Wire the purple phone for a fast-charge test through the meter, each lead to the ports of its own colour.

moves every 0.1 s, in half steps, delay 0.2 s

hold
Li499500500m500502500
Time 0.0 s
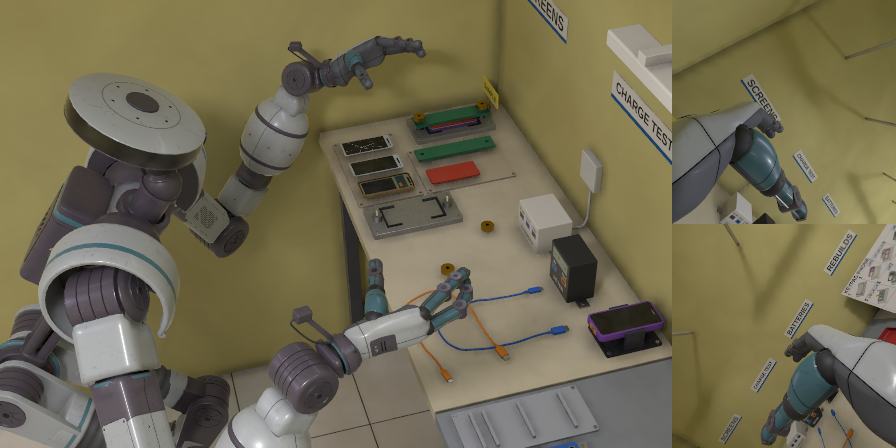C539 R518772556533492594594494466119t521486652i530630654m506630655e414875490 L515788742553483417421525444119t521513652i530370654m506370654e404899750

Li497500500m500524498
Li494500500m500554482
Li493500499m502567454
Lm503548448
Lm502521463
hold
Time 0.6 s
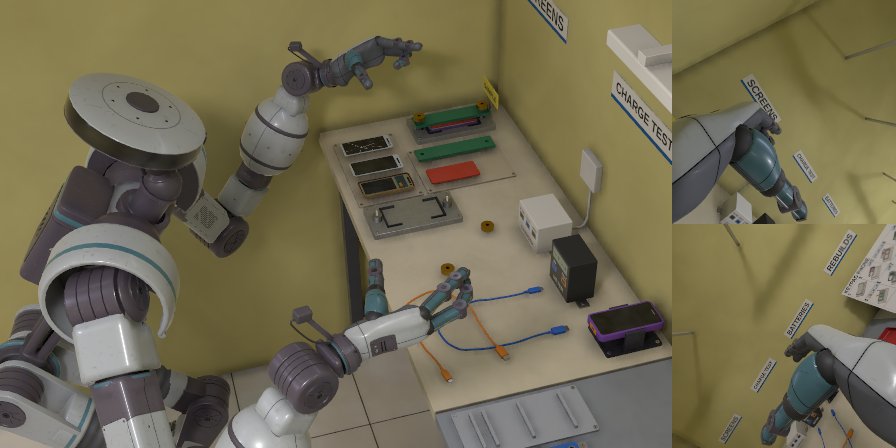C539 R518772556533492594594494466119t521486652i530630654m506630655e414875490 L515788742553483417421525444086t521514652i523374654m507440613e404899750

Lm500502492
Li499501500m500501494
L500498500t500497501i499504500
L500496500t500493501i500507500m500500498
L500496500t500490501i500507499
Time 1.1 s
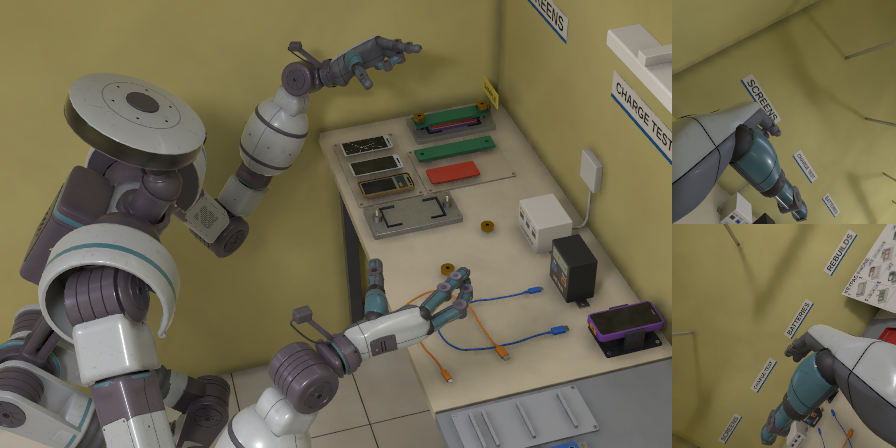C539 R518772556533492594594494466119t521486652i530630654m506630655e414875490 L515788742553483417421525444079t521512652i521381656m508446593e404899750

Lt500489501i500507499
L500498500t500490500i500507499
Lt500490500i500508500
Lt500489500i500510496
Lt500490499i501511491
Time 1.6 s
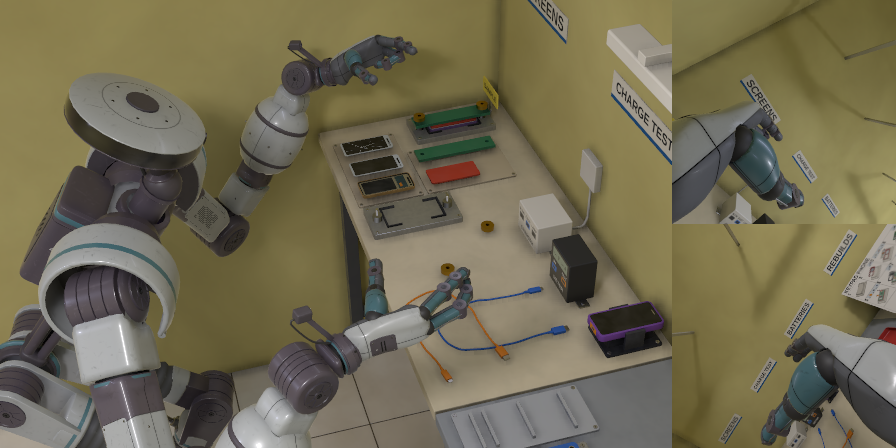C539 R518772556533492594594494466119t521486652i530630654m506630655e414875490 L515787742553483417421525444058t522497653i522391655m508446593e404899750

Lt500490493i502510485
Lt502490486i503509484 B499496500
Lt502490483i502509490 B499492500
Lt502494487i502509496 B498487500
Lt500493492i501509499 B497483500
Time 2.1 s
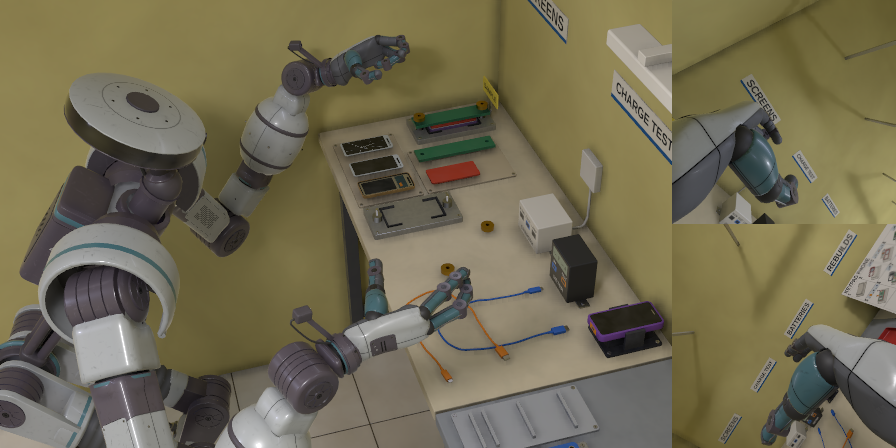C539 R518772555533492594594494466119t521486652i530630654m506630655e414875489 L515787742553482417421525444032t524480641i525409636m508446593e404899749

Lt500492497i501505500 B496479500
Lt500490499i500503500 B495475500
Lt501498500i501505498m500500499 B495471500
Lt500502500i500501500m501500500 B495468500
Lt500500499 B494466500
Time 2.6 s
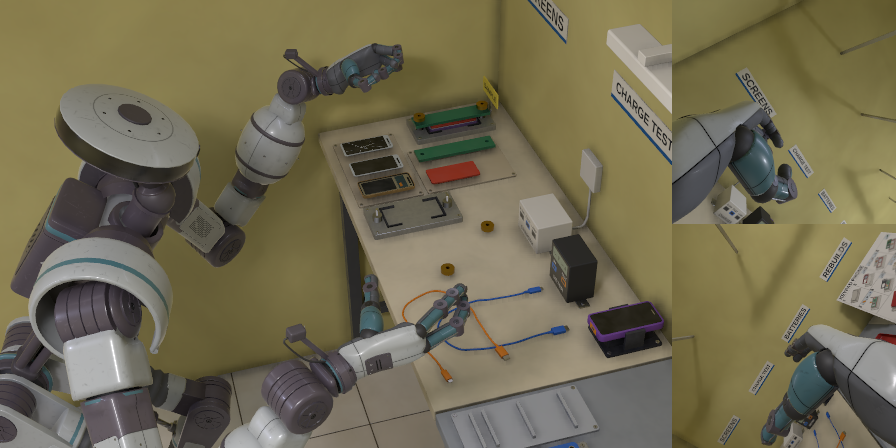C539 R516772544533492594594494466119t521486652i530630654m506630655e412875478 L512787730553482417421525444016t524469633i526418635m508446593e402899737

Lt500496500m500500501 B493464500
B493462500
Lt500493498i501507497m500500498 B493461500
Lt500499500i500499500m500499500 B493461500
B493461500
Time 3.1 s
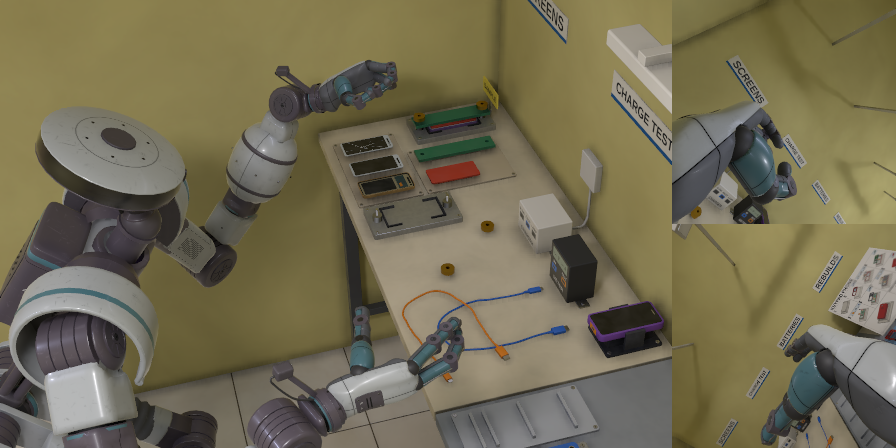C539 R511772522533492594594494466119t521486652i530630654m506630655e408875459 L508787709553483417421525444011t524465632i526421634m509446592e398899718

Lm500500501 B493461500
B494462500
B494464500
B494466500
B494468500
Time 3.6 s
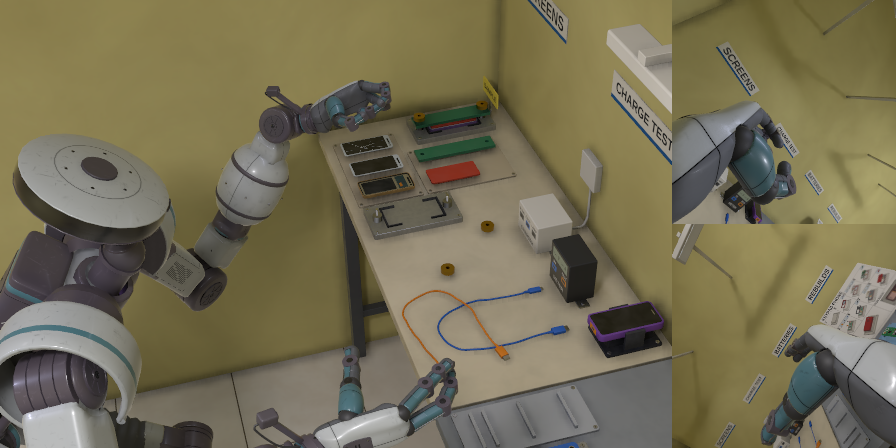C539 R508772504533492594594494466119t521486652i530630654m506630655e404875439 L504787691553483417421525444014t524466633i526417635m509446593e394899699

B495471501
B496475500
B496479500
B497483500
B498487500
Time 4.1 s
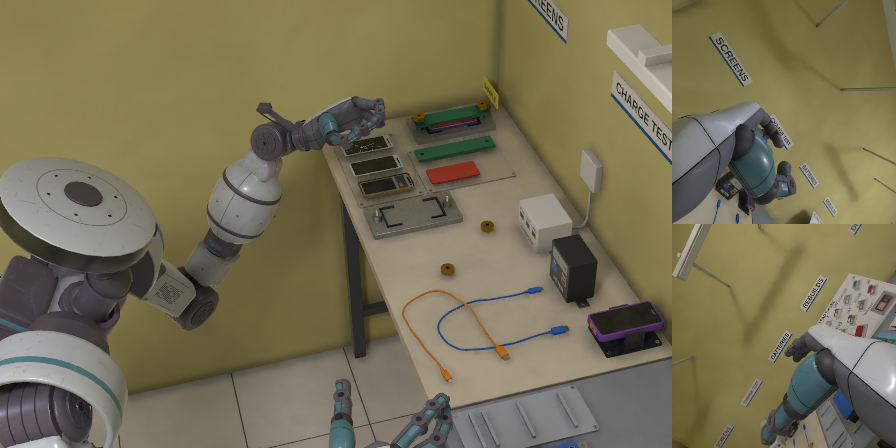C539 R505772490533492594594494466119t521486652i530630654m506630655e401875424 L501787676553483417421525444014t524466633i526417635m509446593e391899684

B499491500
hold
hold
hold
hold
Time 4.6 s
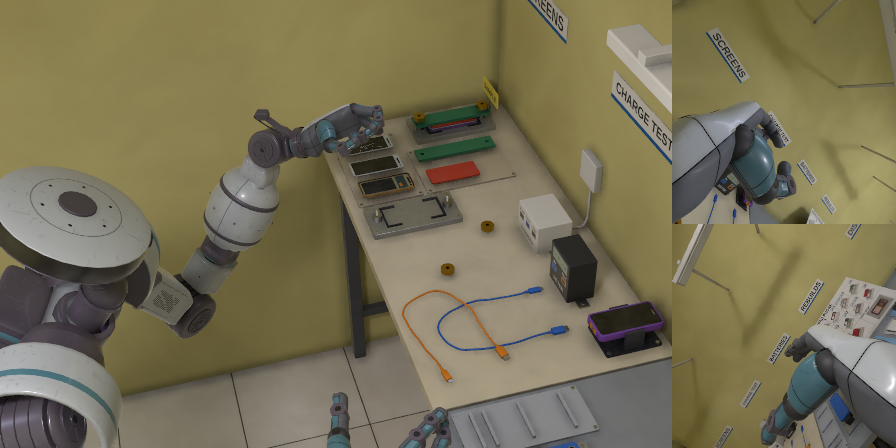C539 R504772486533492594594494466119t521486652i530630654m506630655e400875420 L501787672553483417421525444014t524466633i526417635m509446593e390899680

hold
hold
hold
hold
R500496500 L500498500
R498486499e487474485 L498486499e482480516
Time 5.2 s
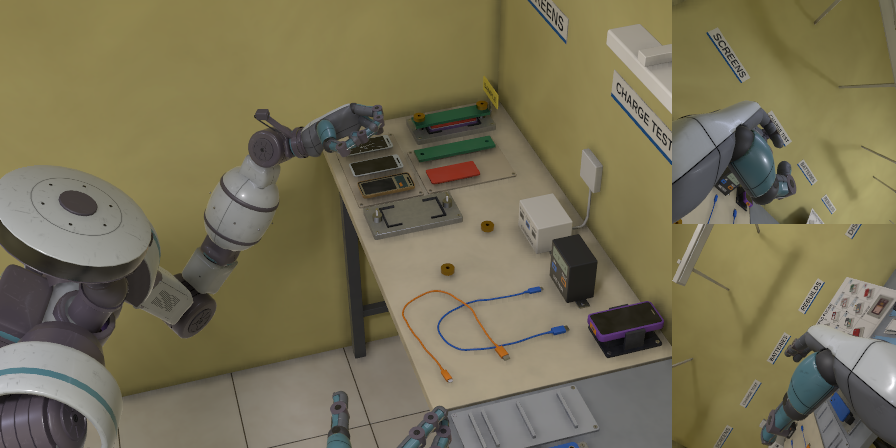C539 R504772486533492594594494466119t521486652i530630654m506630655e400875421 L501787673553483417421525444014t524466633i526417635m509446593e390899680

R497472500e475448473 L498470499e469458529
R494456501e472432471 L496454499e467442533
R497446500e479426471 L497446500e474436533
R500444500e484426475 L500446500500500500500e479436530
R503450500500500500500e486434482 L502450501e483442522
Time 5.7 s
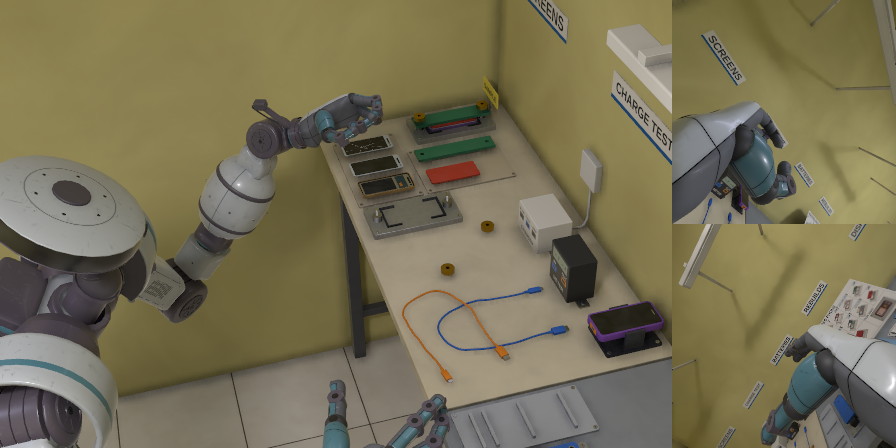C539 R504763487533492594594494466119t521486652i530630654m506630655e396862415 L500778673553482417421525444014t524466633i526417635m509446593e384888687

R501454498e487440487 L502454501e485446516
R501456498e487442487 L500456500e487448513
R500458500e487444490 L500458500e489450511
R500458500e489444489 L502458501e487450513
R502460501e486444489 L503460500e486448515
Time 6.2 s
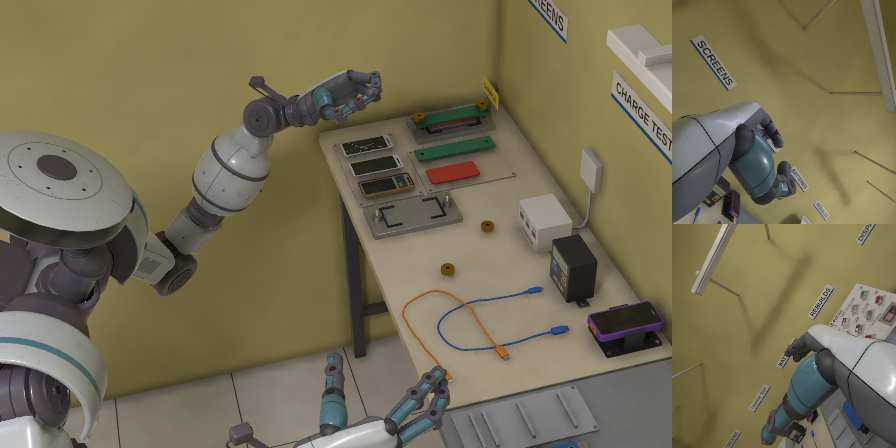C539 R504751486533491594594494466119t521486652i530630654m506630655e393845411 L500766673553482417421525444014t524466633i526417635m509446593e381874692

R503472500e482448491 L503472500e481454508
R503486500e481462492 L502486501e478466506
Re486482495 L500498500
hold
hold
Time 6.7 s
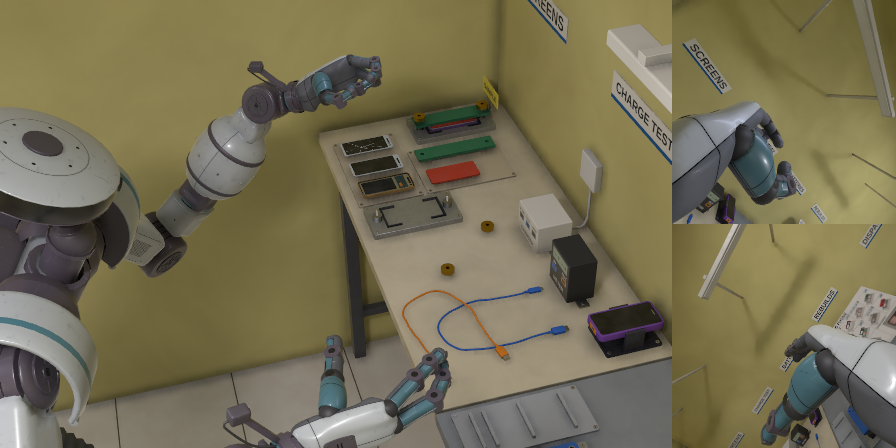C539 R504745487533492594594494466119t521486652i530630654m506630655e389834409 L500760673553482417421525444014t524466633i526417635m509446593e377864694

hold
hold
L500498500
L505500496499502502500
L512504491499502504500
L518510486498504506500e512498501
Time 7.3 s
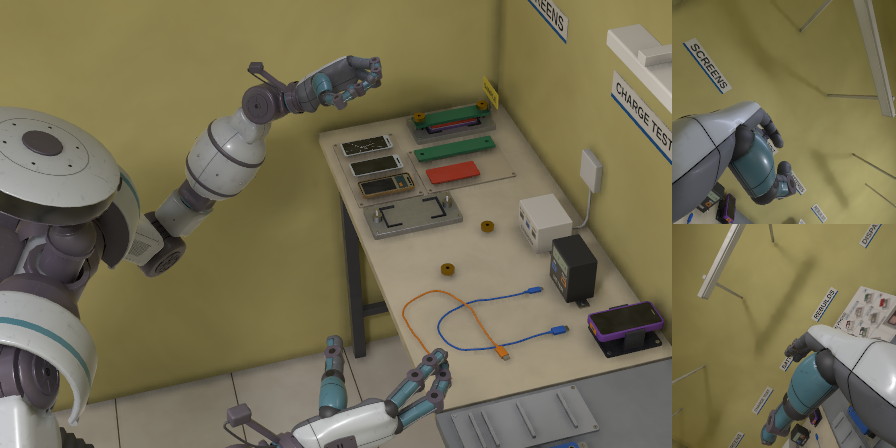C539 R504745487533492594594494466119t521486652i530630654m506630655e389834408 L501760672553482417421524444014t524466633i526417635m509446593e377864694

L523514480498506509500e520500498
L531520473497508510500e525500497
L537524465497510513500e528496499
L544528460495512516500e534494499
L548530454495514519500e538492499
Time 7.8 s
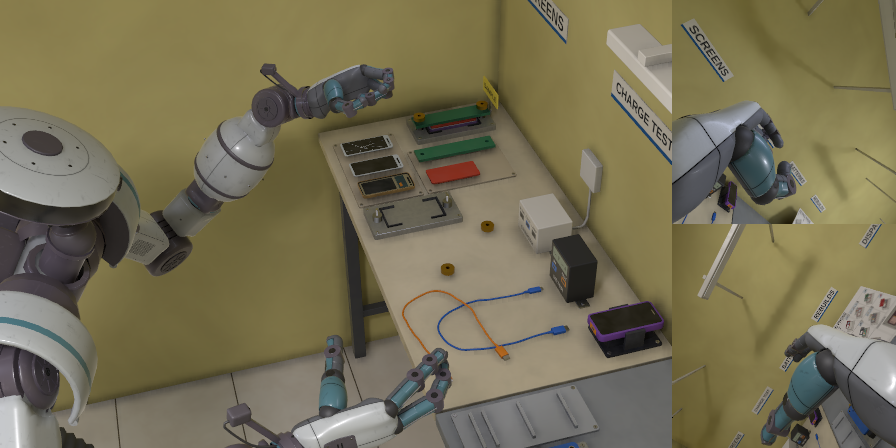C539 R504745487533492594594494466119t521486652i530630654m506630655e389834408 L507764666549484414416517449014t524466633i526417635m509446593e382863694

L552536447497514520500e544492499
L557540440499514524500e548490500
L559544434498514529500e551488499
L559546427499514530500e553484501
L559552421501514531500e556482500
